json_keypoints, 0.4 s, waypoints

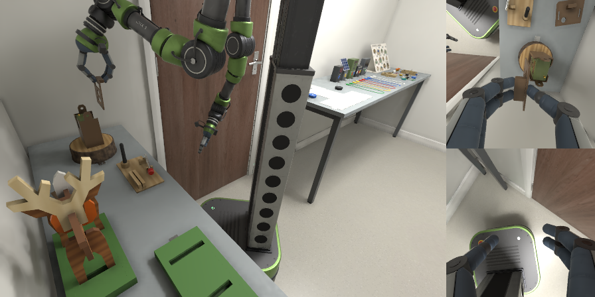R 231 -201 651, 32 5 -95, -7 -99 -7, 70, tips 0 -44 145, 12 43 146, -12 43 146. L 535 118 1090, 10 -7 -99, 71 71 2, 14, tips 0 16 145, 12 -15 146, -12 -15 146. Base. Camera 49 871 1312, 5 -85 -52, -99 -9 5
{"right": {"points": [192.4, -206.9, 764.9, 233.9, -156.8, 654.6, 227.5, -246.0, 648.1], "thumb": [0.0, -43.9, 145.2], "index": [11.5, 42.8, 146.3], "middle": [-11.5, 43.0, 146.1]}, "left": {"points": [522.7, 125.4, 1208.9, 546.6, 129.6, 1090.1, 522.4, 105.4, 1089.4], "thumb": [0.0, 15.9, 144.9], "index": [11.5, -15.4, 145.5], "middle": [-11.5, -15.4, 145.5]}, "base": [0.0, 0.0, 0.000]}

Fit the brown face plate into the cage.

{"right": {"points": [192.5, -207.0, 765.1, 233.5, -156.1, 654.8, 227.5, -246.1, 648.1], "thumb": [0.0, -44.1, 145.2], "index": [11.5, 43.1, 146.3], "middle": [-11.5, 42.7, 146.1]}, "left": {"points": [565.3, 125.6, 1198.8, 568.5, 128.1, 1078.4, 554.2, 114.1, 1079.4], "thumb": [0.0, -7.0, 134.3], "index": [11.5, 4.9, 136.0], "middle": [-11.5, 4.9, 136.0]}, "base": [0.0, -0.1, 0.000]}
